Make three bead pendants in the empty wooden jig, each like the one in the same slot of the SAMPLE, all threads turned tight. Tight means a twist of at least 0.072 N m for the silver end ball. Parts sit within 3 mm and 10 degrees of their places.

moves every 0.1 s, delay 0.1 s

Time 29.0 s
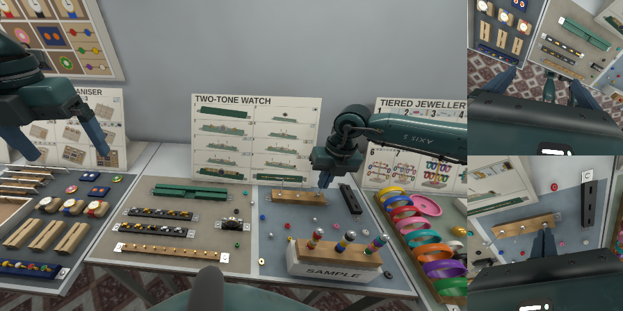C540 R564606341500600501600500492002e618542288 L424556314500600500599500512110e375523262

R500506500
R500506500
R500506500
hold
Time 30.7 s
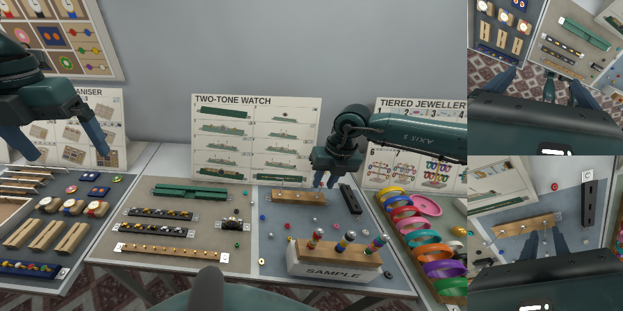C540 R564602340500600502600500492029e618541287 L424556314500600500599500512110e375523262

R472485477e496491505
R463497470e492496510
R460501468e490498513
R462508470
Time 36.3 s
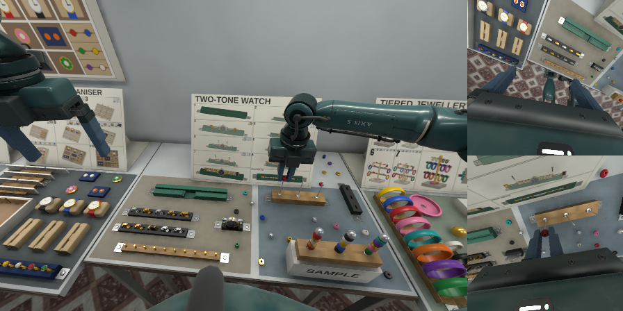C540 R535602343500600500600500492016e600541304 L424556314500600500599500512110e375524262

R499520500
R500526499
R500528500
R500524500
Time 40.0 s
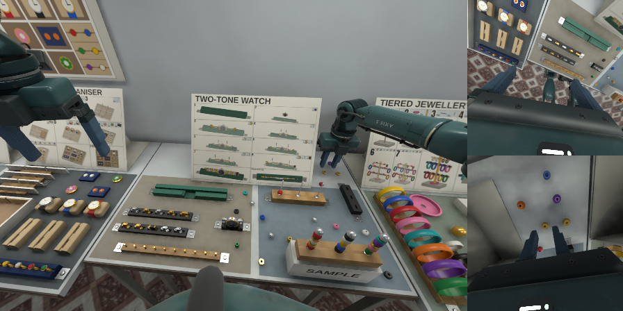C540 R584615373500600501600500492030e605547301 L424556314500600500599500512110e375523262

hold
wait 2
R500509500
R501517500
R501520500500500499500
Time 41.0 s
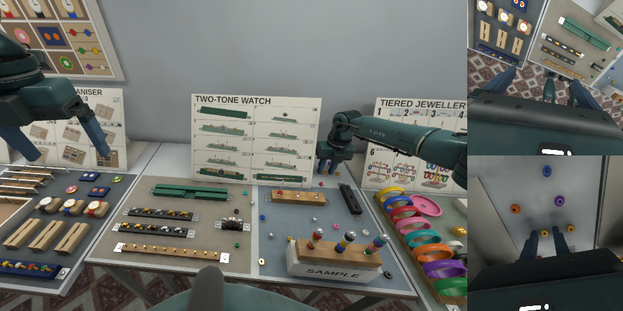C540 R584624373501600501600499492030e603551302 L424556314500600500599500512110e375523262

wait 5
R500499500500500500482
hold
hold
hold
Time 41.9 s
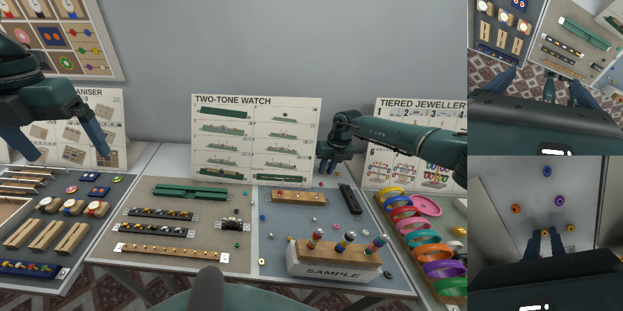C540 R584623373501600501600499492015e603551302 L424556314500600500599500512110e375524262

hold
hold
R500496500500501500496
R500488500
R500476500500502500500
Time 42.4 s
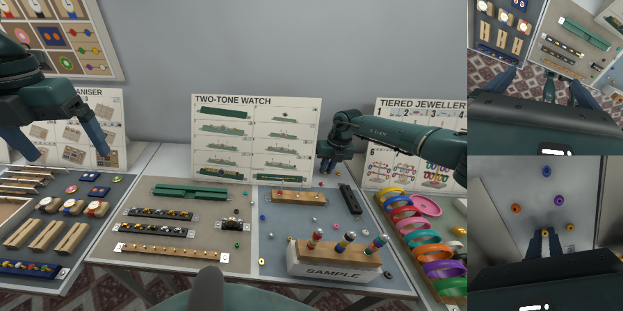C540 R584621373501600501600499491015e604550301 L424556314500600500599500512110e375524262

R500465499500505500500
R498458495500508500500
R496455488500509500500e512478490 Le500500500
R492462477500509500500
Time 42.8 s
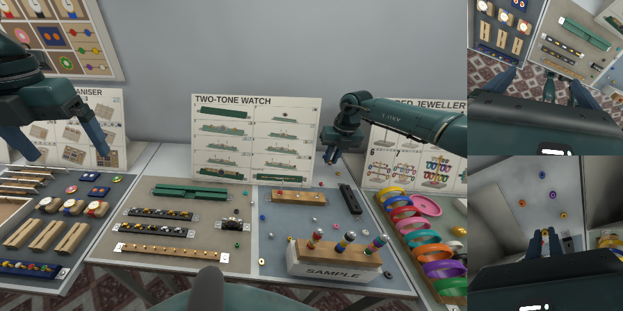C540 R583604370501600502598499481015e608542298 L424556314500600500599500512110e375524262

R487476464499507501500
R478489460
R467497464
R458500472
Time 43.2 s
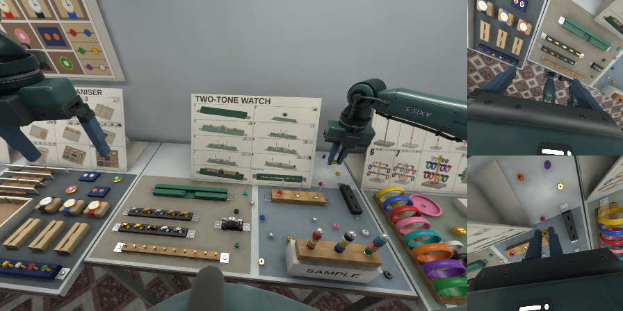C539 R574594358500600501597500474015e615537294 L425554318500600500599500512110e375521266

R453501478
R451501483
R450500486500500500500e481495519
R452500489
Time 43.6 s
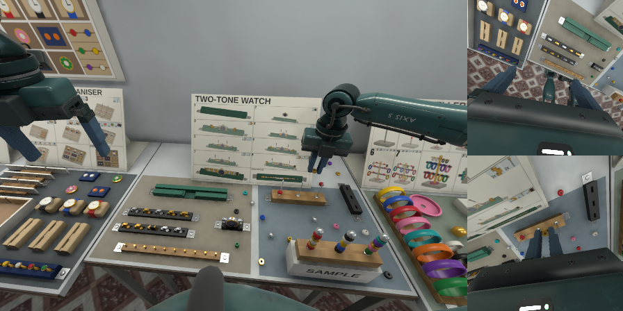C540 R553597346501600501597500474015e610538297 L424556314500600500599500512110e375524262

R456500491
R464500493
R474500495
R485500497
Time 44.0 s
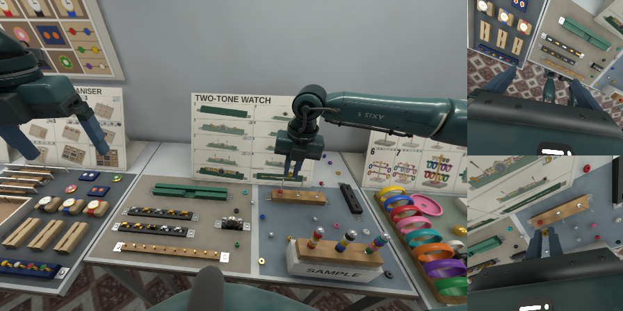C540 R537596343501600501597500474015e601537304 L424556314500600500599500512110e375523262

R494501499
hold
hold
hold
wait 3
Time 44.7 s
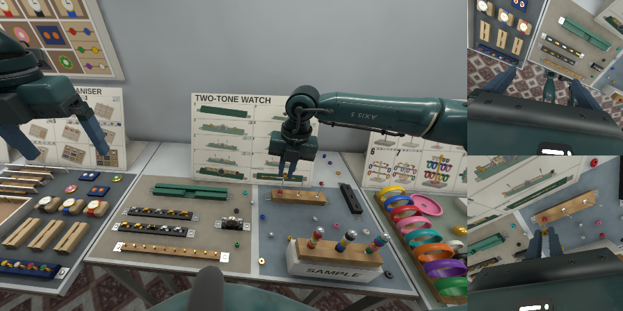C540 R535596343500600501597500474015e600537304 L424556314500600500599500512110e375523262

R500505500
R500509500
R500511500
R499510500
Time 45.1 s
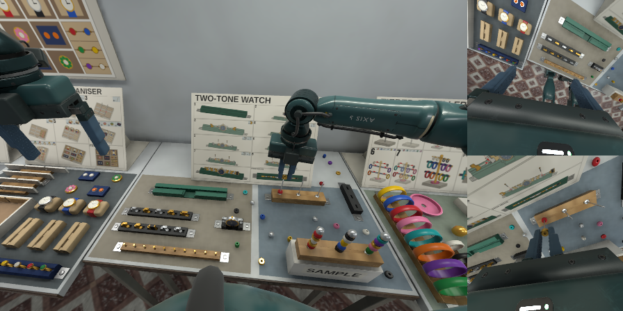C540 R536600343500600501597500474015e600539304 L424556314500600500599500512110e375523262

R499511500
R500515500
R500520500
R500523500
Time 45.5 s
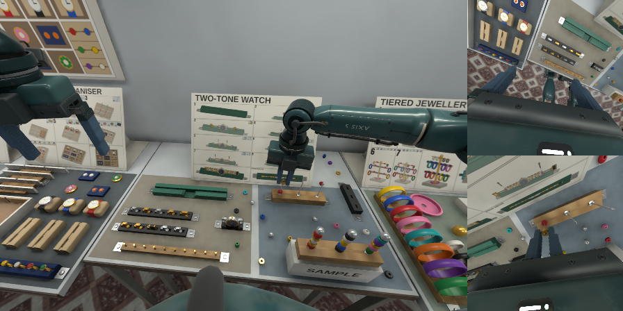C540 R535606343500600501597500474015e600542305 L424556314500600500599500512110e375523262

R500520500
R500514500
R500507500
hold
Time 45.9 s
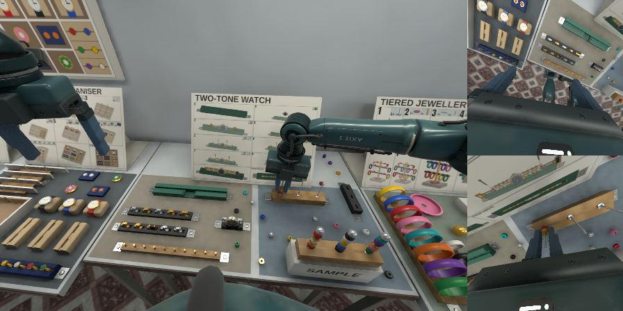C540 R535613343500600501597500474015e599544305 L424556314500600500599500512110e375523262

R500500500
hold
R500500500500500501515
hold
R500500500500500500500
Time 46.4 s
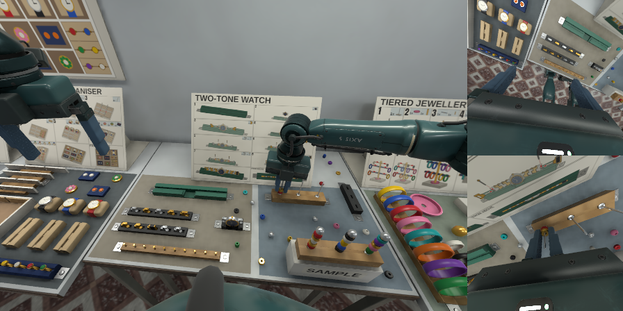C540 R535613343500600501597501474021e600545305 L424556314500600500599500512110e375523262

hold
R500498500
R500490500
R500480500499501500500
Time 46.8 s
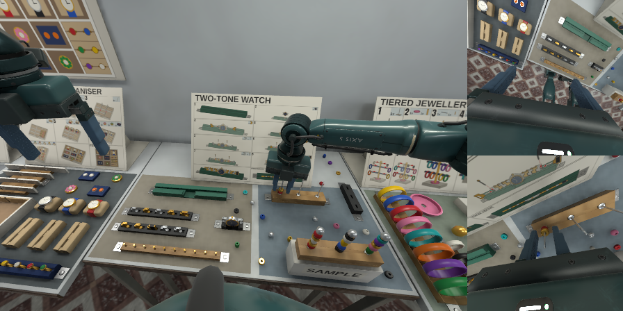C540 R535612343500600501597500474030e600544305 L424556314500600500599500512110e375523262

R501467498498501500500
R504460494497502501500e506481495
R513469478495504502500
R523484462492506502500
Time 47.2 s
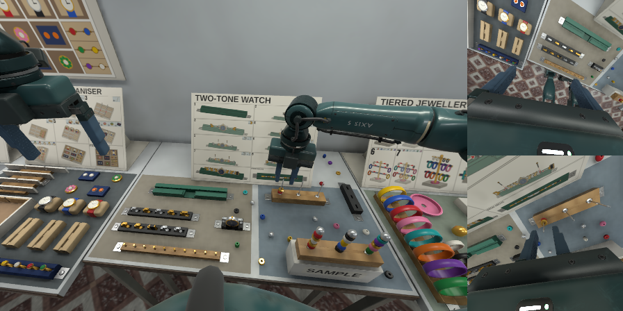C540 R537598340499600498596501472030e604538302 L424556314500600500599500512110e375523262

R529495454491506503500
R529500452491506504500
R528509452490506503500
R526520457491506503500
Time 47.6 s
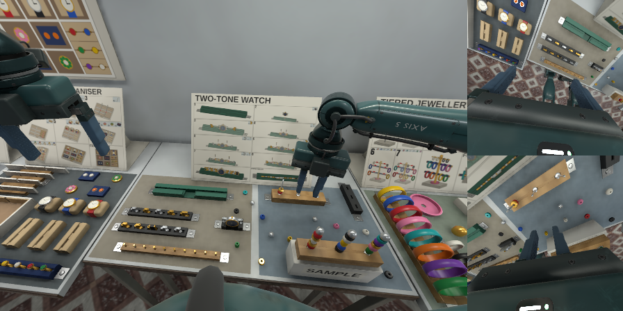C540 R549596321493599486593501463030e618540287 L424556314500600500599500512110e375523262

R519532470493504503500
R511538483496502502500
R504534492498501500500e501506498
R501524497
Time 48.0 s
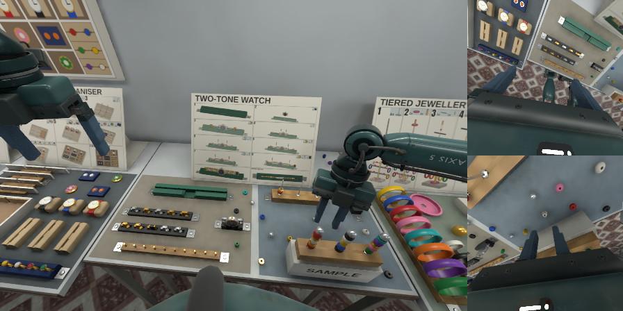C539 R556607313489597478591501458030e623542282 L425553318500600500599500512110e375521266

R500512500
hold
hold
hold
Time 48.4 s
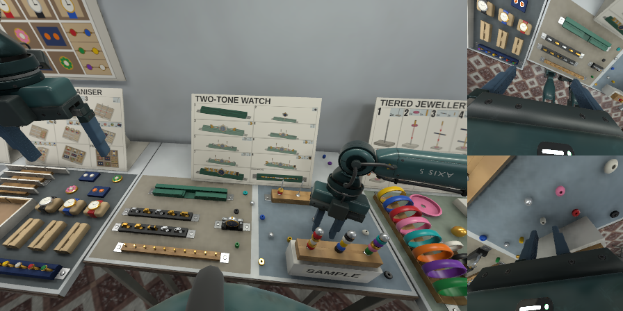C540 R556615309489597477591500458030e623545280 L424556314500600500599500512110e375524262

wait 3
R500509500
R500517500
R500520500
R500517500
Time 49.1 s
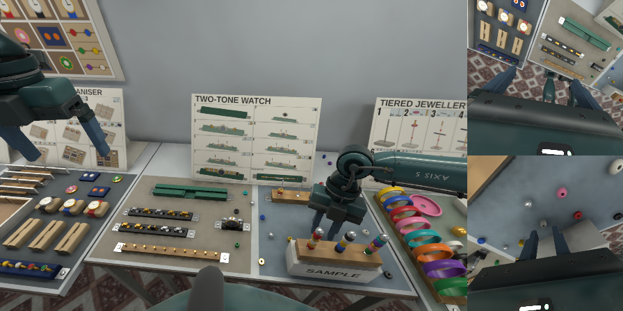C540 R556620309489597477591500458030e622547281 L424556314500600500599500512110e375523262

R500510500
hold
R500500500
hold
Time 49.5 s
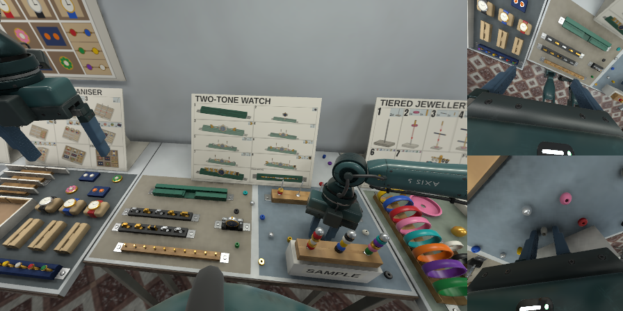C540 R556623309489597477591500458030e622548282 L424556314500600500599500512110e375523262

R500500500500500501479
hold
hold
hold
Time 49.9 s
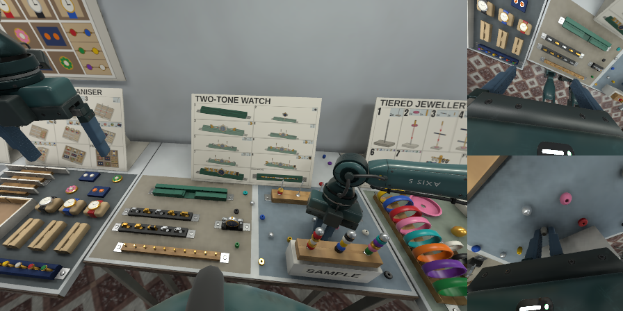C540 R556623309488597477591501458012e622548281 L424556314500600500599500512110e375523262

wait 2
R500498500
R500492500
R500483500
R500472501500501500500
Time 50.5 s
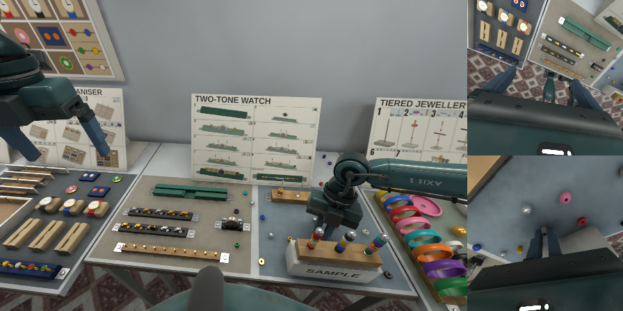C540 R556621309488597477591501458012e622547280 L424556314500600500599500512110e375523262

R499463502499502500500
R494458508499503500500
R489459516500505499500
R482468527500505500500e484488523
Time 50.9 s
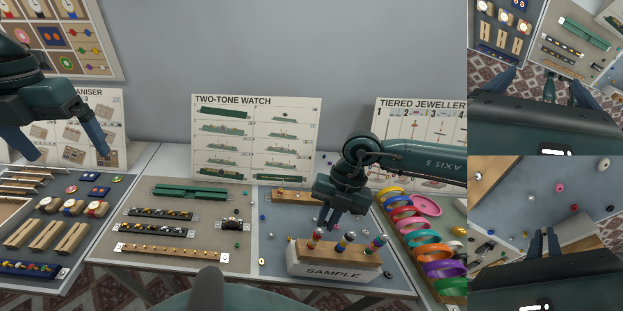C540 R554605312488597478589501454012e622543282 L424556314500600500599500512110e375523262

R477480536500506500500e478491531
R474491541500506500500e473494534
R473497541500506500500
R475499538500505500500
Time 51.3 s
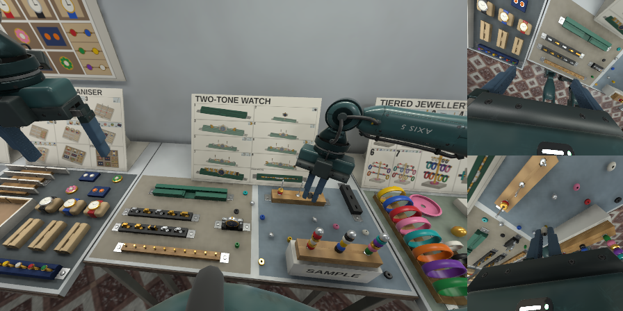C540 R544597328486597478585500447012e610540296 L424556314500600500599500512110e375524262

R478501533501504500500
R484501525
R489501517
R495500508
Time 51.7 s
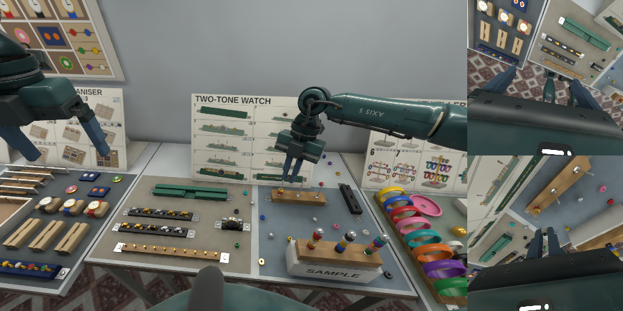C540 R535596340485597479582500443012e601540304 L424556314500600500599500512110e375523262

R498500502
hold
hold
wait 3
R501505500
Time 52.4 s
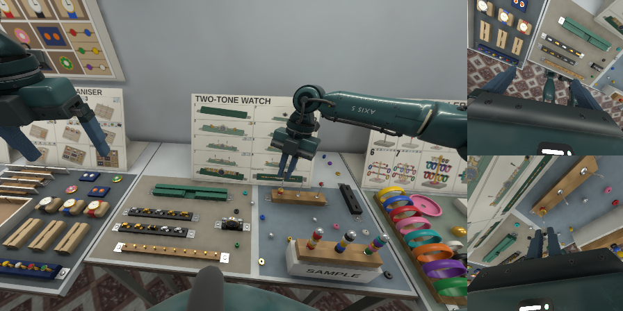C540 R534597341485597480582501443012e601540304 L424556314500600500599500512110e375524262

R501510501
R500511501
R499509500
R500510499
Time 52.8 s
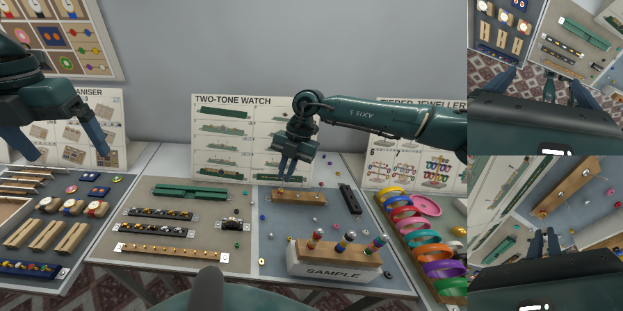C540 R534600342485597480582501443012e600542304 L424556314500600500599500512110e375524262

R500512500
R500516500
R500519500
R500518500
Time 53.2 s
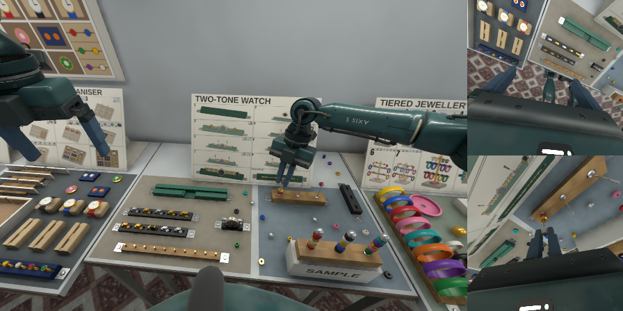C540 R534606342485597479582501443012e600545305 L424556314500600500599500512110e375524262

R500513500
R500507500
hold
hold
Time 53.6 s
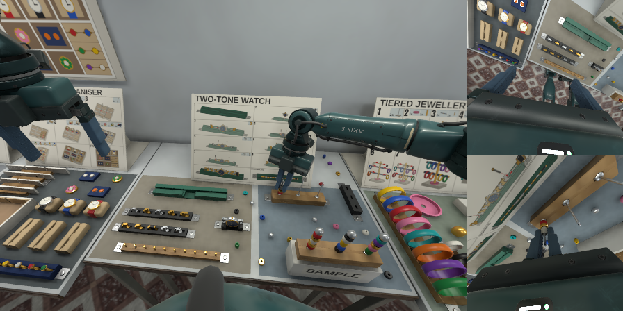C540 R534611342485597480582501443012e600546305 L424556314500600500599500512110e375523262

hold
R500500500500500500518
hold
hold
hold
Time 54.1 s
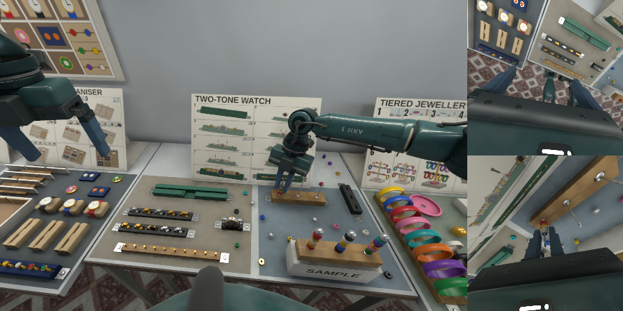C540 R534611342485597480582501443026e600546305 L424556314500600500599500512110e375524262

hold
hold
R500495500
R500487500500499500500
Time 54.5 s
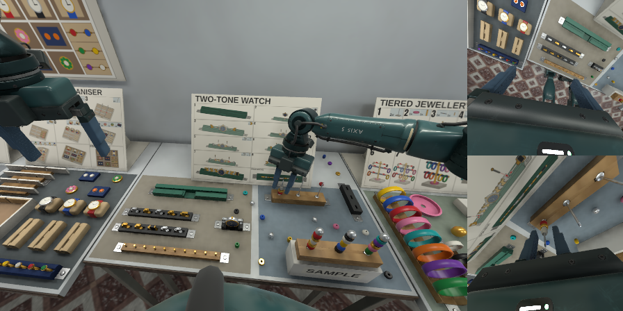C540 R534610342485597480582501443030e600546305 L424556314500600500599500512110e375524262

R500476499500496500500
R499466497501493499500
R496468488502486499500e500482500 Le500500500
R491480475503477498500
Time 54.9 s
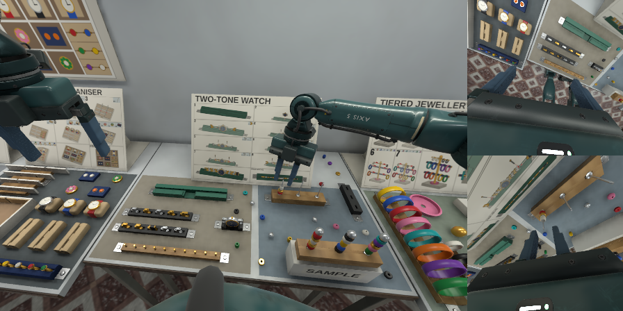C540 R534598339488597480588501453030e600540305 L424556314500600500599500512110e375523262

R488491467504471498500
R487498466505469499500
R487500467505469500500
R487500467505469500500
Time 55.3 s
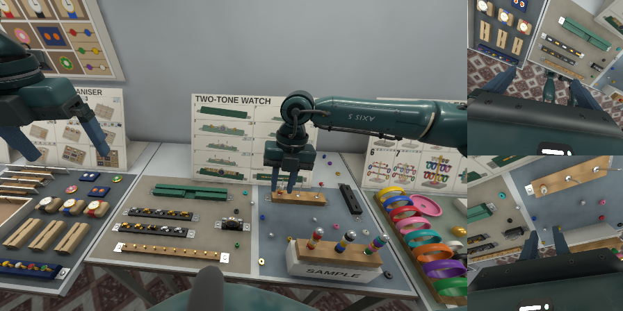C540 R528596325499599484600501497030e599538305 L424556314500600500599500512110e375524262

R487500467505469500500
R487501467505469501500
R486501467504469502500
R486502467504469502500e491496506
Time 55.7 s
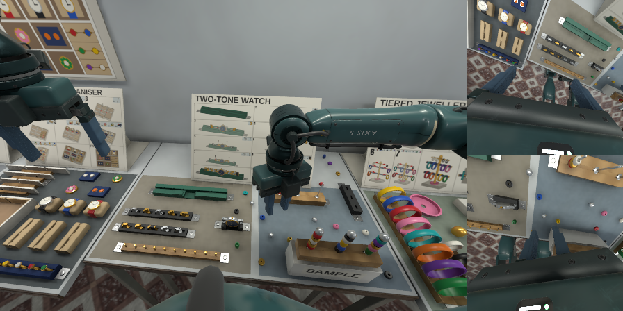C540 R523596310504600493590500544030e596538307 L424556314500600500599500512110e375524262

R486508468504470503500
R486518468503470503500
R488528473502475503500
R493535483501485502500
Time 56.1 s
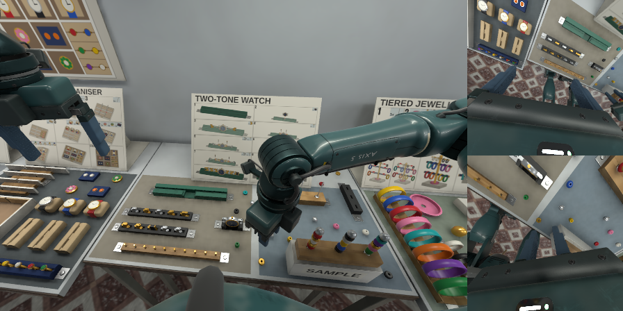C539 R517601300501600500563499577030e590538314 L425553318500600500599500512110e375521266

R497533492500493501500
R499526497500497501500
R500515500
R500506501
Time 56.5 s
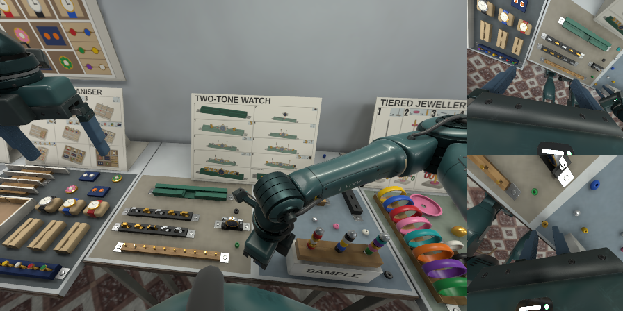C540 R516615294500600500557500582030e588548311 L424556314500600500599500512110e375523262

R500501500500500500500
R500500500
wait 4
R500509500
R500518500501500500500
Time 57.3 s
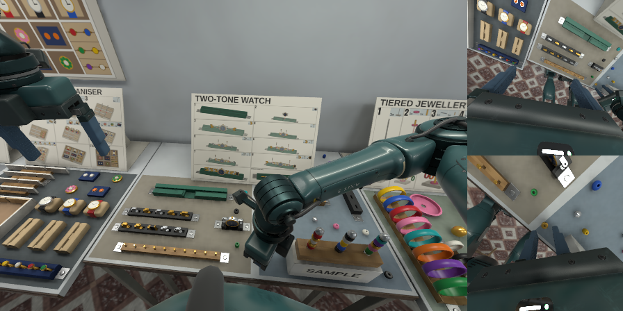C540 R516616295500600500557500582030e588549311 L424556314500600500599500512110e375523262

R500520500
R500517500
R499510500
hold
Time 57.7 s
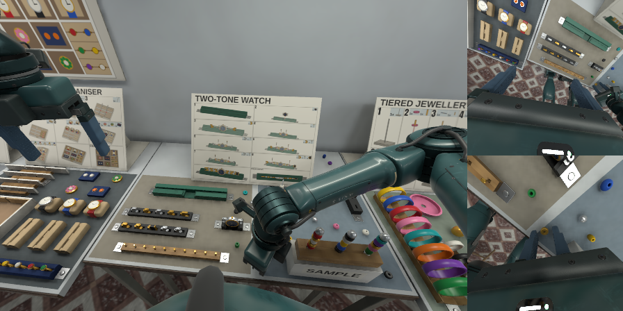C540 R516624295500600501557499582030e588553311 L424556314500600500599500512110e375523262

hold
hold
R500499500500500500482
hold
R500500500
